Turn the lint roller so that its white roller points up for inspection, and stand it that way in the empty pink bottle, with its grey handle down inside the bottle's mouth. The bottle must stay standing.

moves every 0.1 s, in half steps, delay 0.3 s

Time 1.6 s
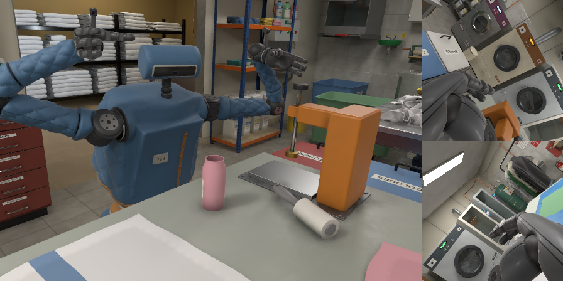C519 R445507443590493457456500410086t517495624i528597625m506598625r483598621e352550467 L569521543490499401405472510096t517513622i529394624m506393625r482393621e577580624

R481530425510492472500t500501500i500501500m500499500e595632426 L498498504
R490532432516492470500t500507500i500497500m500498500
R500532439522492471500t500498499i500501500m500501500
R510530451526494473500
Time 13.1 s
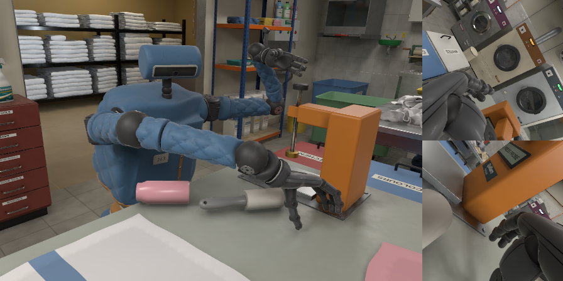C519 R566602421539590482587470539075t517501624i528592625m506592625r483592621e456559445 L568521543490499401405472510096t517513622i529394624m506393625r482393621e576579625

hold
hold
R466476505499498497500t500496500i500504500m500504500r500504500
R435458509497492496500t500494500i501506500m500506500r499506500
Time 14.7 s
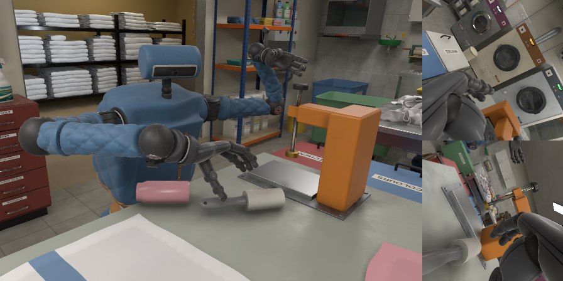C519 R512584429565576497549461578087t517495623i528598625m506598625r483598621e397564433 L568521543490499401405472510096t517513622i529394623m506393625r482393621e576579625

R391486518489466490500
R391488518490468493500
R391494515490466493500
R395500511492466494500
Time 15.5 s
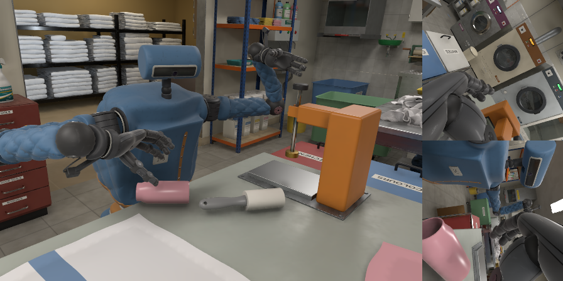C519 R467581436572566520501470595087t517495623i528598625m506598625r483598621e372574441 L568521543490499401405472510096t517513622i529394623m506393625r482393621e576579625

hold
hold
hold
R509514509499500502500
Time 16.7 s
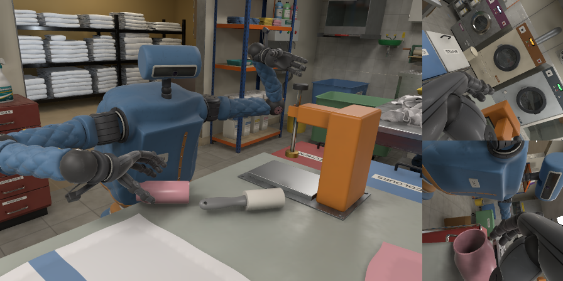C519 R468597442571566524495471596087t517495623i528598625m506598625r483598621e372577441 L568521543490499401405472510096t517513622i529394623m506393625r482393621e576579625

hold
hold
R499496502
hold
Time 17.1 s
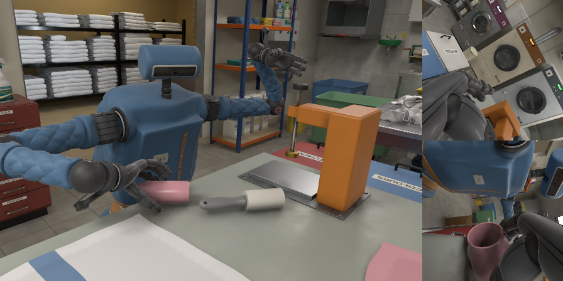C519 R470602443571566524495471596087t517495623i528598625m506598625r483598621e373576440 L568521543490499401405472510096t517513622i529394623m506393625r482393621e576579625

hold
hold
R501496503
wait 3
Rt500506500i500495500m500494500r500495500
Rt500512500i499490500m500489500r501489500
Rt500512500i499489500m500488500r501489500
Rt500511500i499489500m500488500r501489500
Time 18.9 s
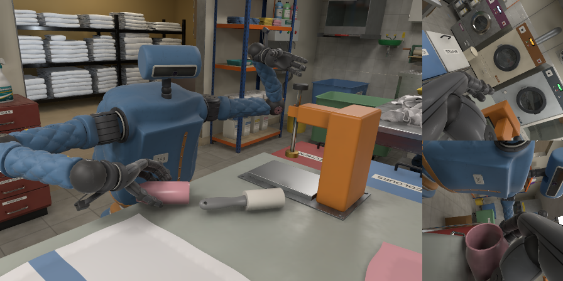C519 R471602443571566524495471596055t517510624i527581625m506582625r485577621e373576440 L568521543490499401405472510096t517513622i529394623m506393625r482393621e576579625

R510458503502502517500
R513460505506504528500
R515464506507506535500
R518466505506506537500
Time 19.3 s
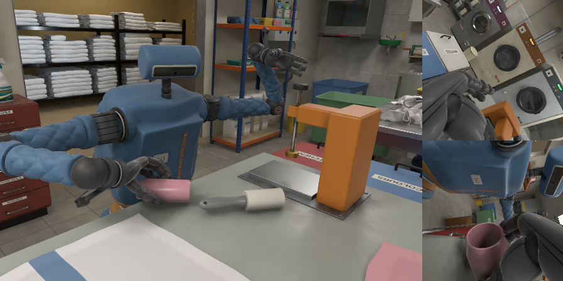C519 R471599443569568524496470595053t517512624i527581625m506582625r485576621e375575439 L568521543490499401405472510096t517513622i529394623m506393625r482393621e576579625

R520468506506506537500
R522470505506506537500
R524470506506506537500
R526474507506506537500
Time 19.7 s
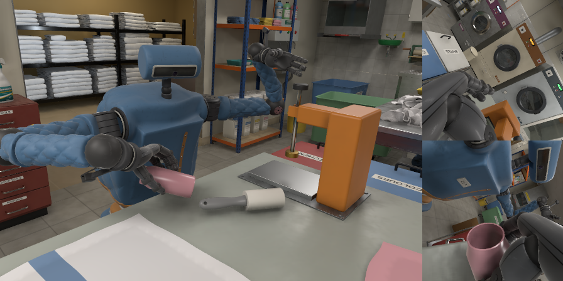C519 R475591444549583525508466594053t517511624i527580625m506581625r485575621e385568435 L568521543490499401405472510096t517513622i529394623m506393625r482393621e576579625

R528476508506506537500e567462492
R529478506505506539500e569460498 Le502504492
R530478507505508539500
R531484505505508539500
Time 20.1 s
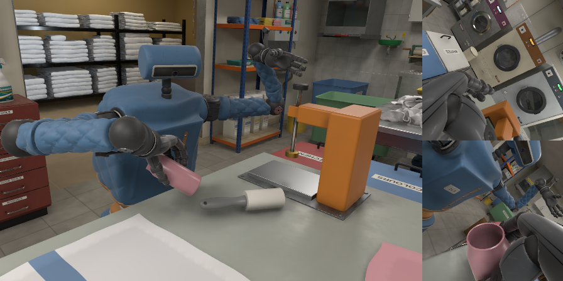C519 R479586444525593528522467592053t517511624i527580625m506581625r485575621e398561433 L568521543490499401405472510096t517513622i529394623m506393625r482393621e576579625

R530482507504506536500
R529486509504506536500
R530490507503508538500
R533494506503508538500
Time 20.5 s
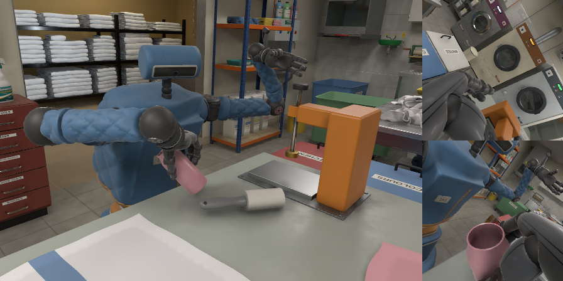C519 R486582445498595531536472589053t517511624i527580625m506581625r485575621e413554434 L568521543490499401405472510096t517513622i529394623m506393625r482393621e577580624

R533496506503508538500
R531498505503508538500
R531502505503508538500
R530504507504508536500
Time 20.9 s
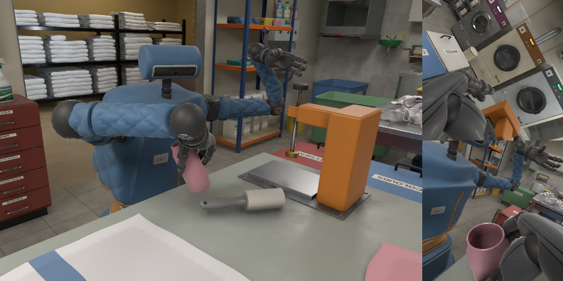C519 R492581447473590534548482586053t517511624i527580625m506581625r485575621e429551436 L568521543490499401405472510096t517513622i529394623m506393625r482393621e577580624

R526506507502506530500
R518506505501504519500
R511506506501502512500e539506516
R508508506502502510500e540490523
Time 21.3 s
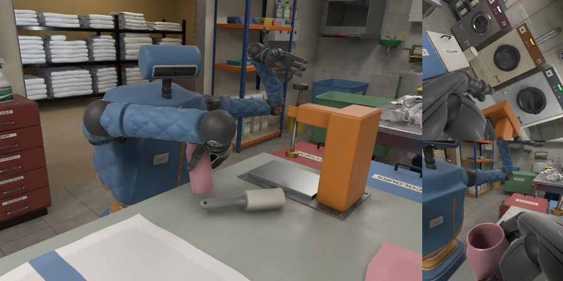C519 R499581448452579539556494582053t517511624i527580625m506581625r485575621e444553441 L568521543490499401405472510096t517513622i529394623m506393625r482393621e577580624

R510504503501502507500e545478535
R507498499496504503500e540476532
R501496498e522490518 Le500504500
hold
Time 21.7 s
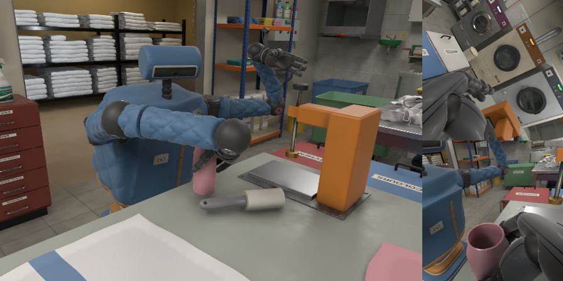C519 R502583449445573541558499581053t517511624i527580625m506581625r485575621e451550446 L568521543490499401405472510096t517513622i529394623m506393625r482393621e577579624

hold
hold
hold
hold
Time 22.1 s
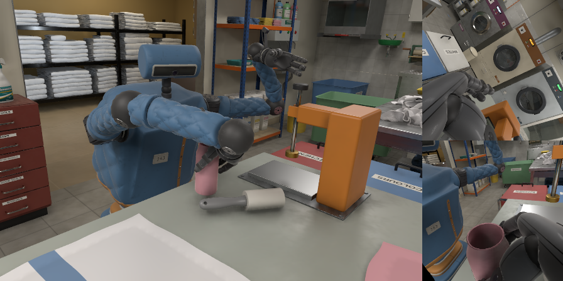C519 R503583448445573540559501580053t517511624i527580625m506581625r485575621e453548448 L569522543490499401405472510096t517513622i529394623m506393625r482393621e577580624

R496502507502498501500
R495502509
hold
R496498503500500500500
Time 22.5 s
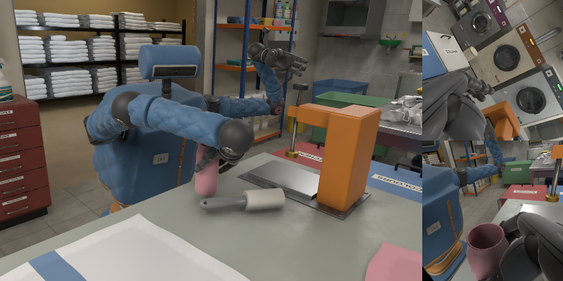C519 R503583448445573540559500580053t517511624i527580625m506581625r485575621e453548448 L568521543490499401405472510096t517513622i529394623m506393625r482393621e577579624

hold
hold
R499506502498498499500
R499514502
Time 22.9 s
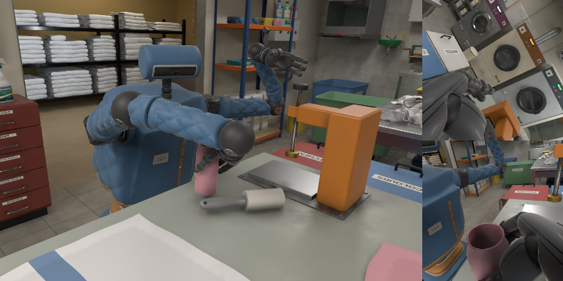C519 R502584449444572540559500581053t517511624i527580625m506581625r485575621e453548448 L568521543490499401405472510096t517513622i529394623m506393625r482393621e577579624

R501518503499496497500e511522497
R499516502497496496500t500517498i500492499e508522493
R497514501e505518494
R497510501e505518496
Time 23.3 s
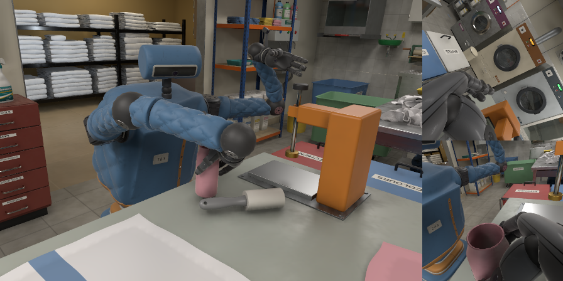C519 R503586449444573539558501582053t517511624i527580625m506581625r485575621e453549447 L568521543490499401405472510096t517513622i529394623m506393625r482393621e577580624

R497510501r500497499e505520494
R497506501e505518496
hold
hold
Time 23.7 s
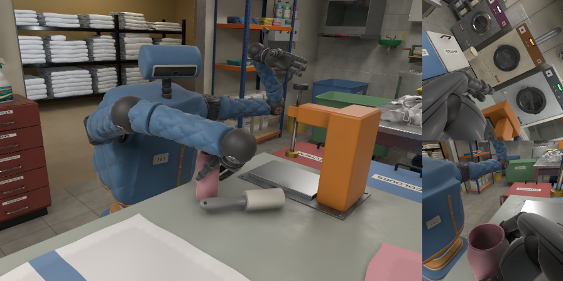C519 R503589449444574538556501583053t516511624i527580625m506581625r485575621e452552446 L569522543490499401405472510096t517513622i529394623m506393625r482393621e577580624

hold
hold
hold
Rt501508500i500496500m500496500r500499500
Rt499500500i500499500m500499500r500499500
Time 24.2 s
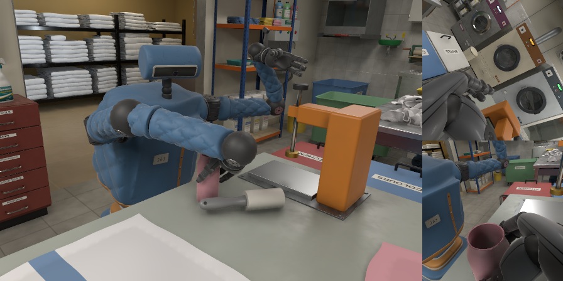C519 R503590449444574538556501583055t516509624i527580625m506582625r485574621e452552445 L568521543490499401405472510096t517513622i529394623m506393625r482393621e577580624

Rt500499500i500501500m500501500r500501500
Rt500499500i500502500m500502500r500502500
Rt500499500i500502500m500503500r500503500
Rt500498500i500503500m500503500r500503500
Rt500493500i501508500m500508500r499513500
Rt500488500i501513500m500512500r498518500
Rt500488500i501514500m500513499r498517500
Rr499511500
Rt501497500
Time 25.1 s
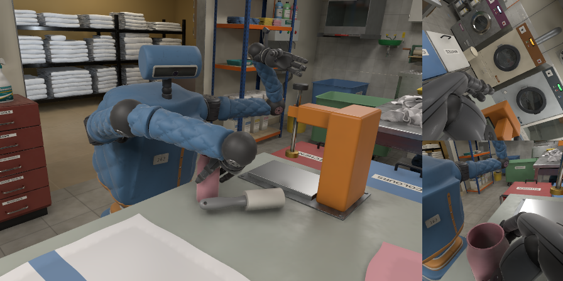C519 R503590449444574538556501583063t516506624i527585625m506587625r484580621e452552445 L568521543490499401405472510096t517513622i529394623m506393625r482393621e577580624

Rm500501500
R500494500499500497500r500501500
R507486495496498491500e514514503
R513482493490498484500e512506502
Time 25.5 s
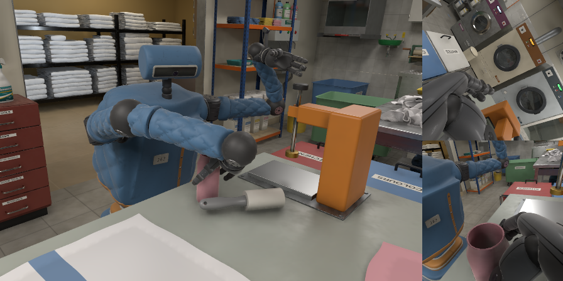C519 R503590449444574538556501583088t516494624i528599625m506599624r483598621e452552445 L568521543490499401405472510096t517513622i529394623m506393625r482393621e577580624

R511482492485498476500
R510482494483496473500
R512480495481494472500
R511482497479494471500
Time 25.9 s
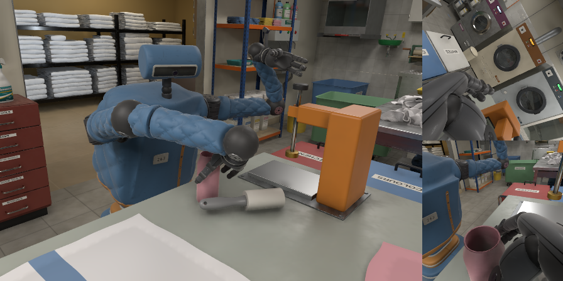C519 R506588447450580533556500583089t517494624i528599625m506599624r483599621e452551446 L568521543490499401405472510096t517513622i529394623m506393625r482393621e577580624

R511482497480492469500
R513482498480490469500
R515482497482490470500
R515482497482488470500
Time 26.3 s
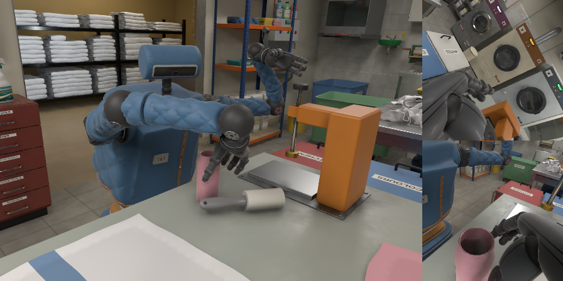C519 R509585446465592520553501585089t517494624i528599625m506599624r483599621e448546446 L568521543490499401405472510096t517513622i529394623m506393625r482393621e577579624

R516482495484484471500
R520482497487480473500
R523486494492476476500
R523488491496472478500
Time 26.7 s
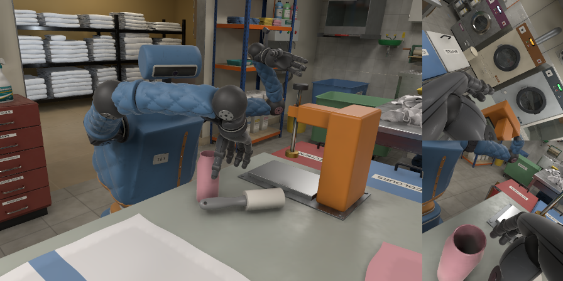C519 R514582444489599503544502590089t517494624i528599625m506599624r483599621e442540446 L568521543490499401405472510096t517513622i529394623m506393625r482393621e577580624

R521492491499472479500
R520494492499470479500
R517496493499470479500
R513498493499472479500
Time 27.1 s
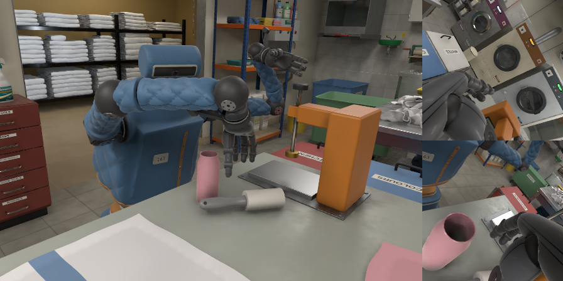C519 R520579442505600497529501596089t517494624i528599625m506599624r483599621e444542447 L568521543490499401405472510096t517513622i529394623m506393625r482393621e577580624

R509502491499472477500
R509504491497474476500
R508506493495476475500
R505506494493476474500
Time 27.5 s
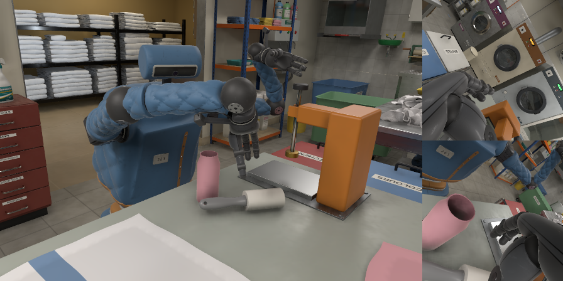C519 R525579440521598500508498600089t517494624i528599625m506599624r483599621e450546447 L568521543490499401405472510096t517513622i529394623m506393625r482393621e577579624

R504506493493476474500
R505506494496480478500
R507510495496486482500
R504508497497490489500
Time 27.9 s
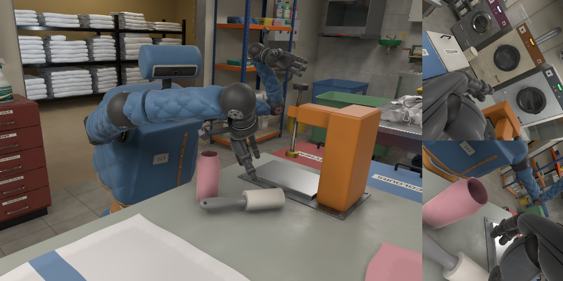C519 R528580438539592503488502599089t517494624i528599625m506599624r483599621e450548446 L568521543490499401405472510096t517513622i529394623m506393625r482393621e577579624

R500502500498496495500
hold
hold
hold
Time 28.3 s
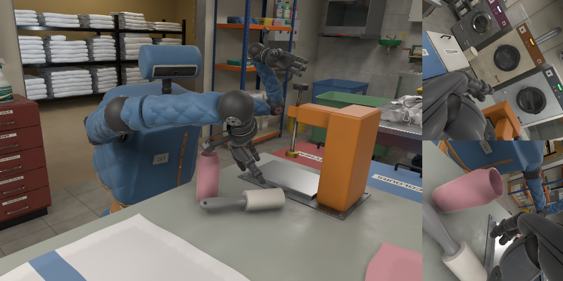C519 R530582437551586506476508597089t517494624i528599625m506599624r483599621e449551444 L568521543490499401405472510096t517513622i529394623m506393625r482393621e577579624

hold
R496498500
R496496498
hold
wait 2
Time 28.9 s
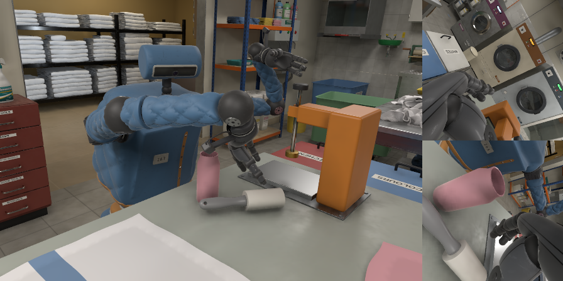C519 R530582436551586505477508597089t517494624i528599625m506599624r483599621e449551444 L568521543490499401405472510096t517513622i529394623m506393625r482393621e577579624

R502518510500498500500t500505500i500495500m500495500r500496500
R511538517t500510500i499490500r501490500
R518552518i500495500m500495500r500496500
R518556516t500503500i500496500m500495500r500496500e516522499
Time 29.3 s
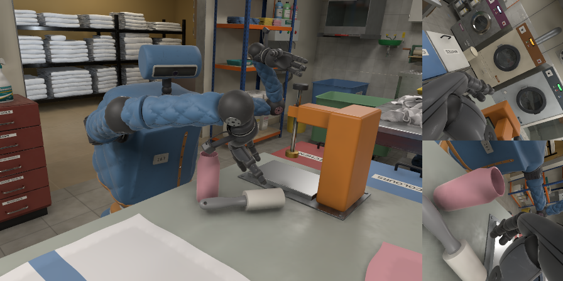C519 R531582436551586506477508597088t517495624i528599625m506599624r483599621e450551445 L568521543490499401405472510096t517513622i529394623m506393625r482393621e577579624

R516556513t500502500i500497500m500495500r500497500
R516550508t500503500m500499500r500497500
R513540505t500501500i500499500m500498500
R509530505t500503500i500498500m500498500
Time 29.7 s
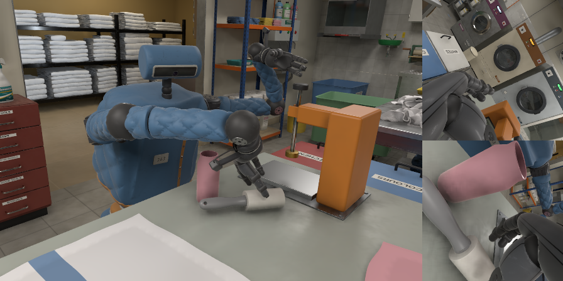C519 R535596440551586506476507597071t517503624i528590625m506591624r483591621e451555443 L568521543490499401405472510096t517513622i529394623m506393625r482393621e577580624

R503516504t500499500i500500499m500498500
Ri500501500
Ri500501500
hold
